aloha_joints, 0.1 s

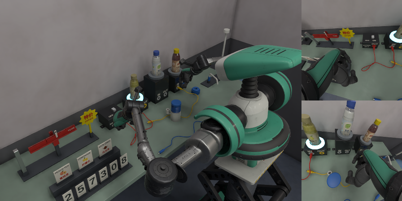R joints 98 49 -80 125 -121 93 -69, 485 -100 200, 11 30 -95, 85 -53 -7, 15, tips 18 26 106, 17 68 108, 7 43 74, -10 41 66, -22 39 60. L joints 88 97 -71 128 80 -66 72, 443 328 193, 6 -40 -91, -87 -47 16, 14, tips 17 -26 106, 17 -68 108, 7 -44 74, -10 -40 66, -22 -40 59. Torso joints 232. Base. Camera -324 891 1012, 59 -55 -58, -69 -73 -1
[1.543, 1.702, -1.239, 2.242, 1.397, -1.155, 1.257, 0.15, 0.017, -0.026, 0.106, 0.017, -0.068, 0.108, 0.007, -0.044, 0.074, -0.010, -0.040, 0.066, -0.022, -0.040, 0.059, 1.714, 0.856, -1.388, 2.183, -2.104, 1.631, -1.201, 0.15, 0.018, 0.026, 0.106, 0.017, 0.068, 0.108, 0.007, 0.043, 0.074, -0.010, 0.041, 0.066, -0.022, 0.039, 0.060, 0.232, 0.000, 0.000, 0.000]

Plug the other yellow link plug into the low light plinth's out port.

[1.543, 1.702, -1.239, 2.242, 1.399, -1.153, 1.256, 0.15, 0.017, -0.026, 0.106, 0.017, -0.068, 0.107, 0.007, -0.044, 0.074, -0.010, -0.041, 0.066, -0.021, -0.040, 0.058, 1.691, 0.681, -1.444, 2.079, -2.187, 1.629, -1.165, 0.15, 0.018, 0.026, 0.106, 0.017, 0.068, 0.108, 0.007, 0.043, 0.075, -0.010, 0.041, 0.066, -0.021, 0.039, 0.060, 0.232, 0.000, 0.000, 0.000]
